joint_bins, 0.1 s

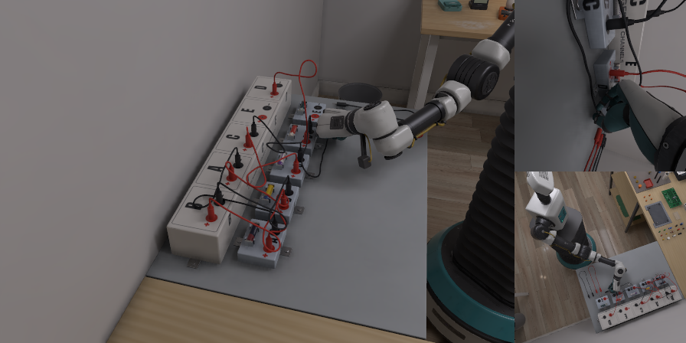R joints 51 -3 33 -59 -85 38, 586 -350 832, -49 -52 -70, 72 -69 0, 0, tips 15 36 123, 16 58 124, 6 43 73, -10 40 65, -21 39 59. Torso joints 314. Base. Camera 1333 447 1576, -42 -66 -63, -84 55 -2

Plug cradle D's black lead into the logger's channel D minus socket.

128 128 128 128 128 128 22 128 127 128 128 128 128 128 128 128 128 128 128 128 128 128 128 128 128 128
